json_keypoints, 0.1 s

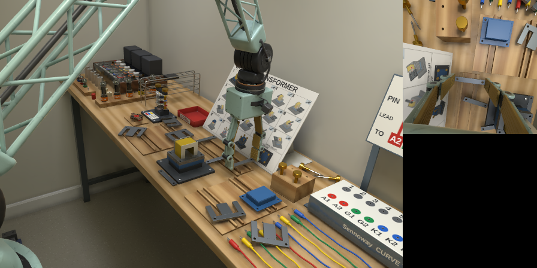R 804 235 52, 1 0 -100, -100 1 -1, 95. Camera 104 -513 639, 52 73 -45, 83 -56 5
{"arm": {"points": [802.7, 234.8, 171.5, 861.3, 234.0, 52.0, 746.0, 235.1, 51.1]}}

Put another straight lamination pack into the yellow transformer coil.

{"arm": {"points": [774.0, 246.6, 199.0, 829.6, 245.7, 79.3, 719.9, 246.7, 78.6]}}
